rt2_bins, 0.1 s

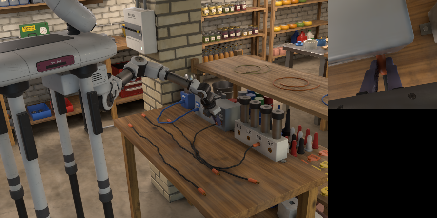R 845 -158 52, 40 -7 -91, -24 -97 -3, 15. Base. Camera -483 -1316 858, 59 71 -38, 75 -66 -6

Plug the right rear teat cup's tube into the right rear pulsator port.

0 127 129 128 129 129 130 255 128 128 128
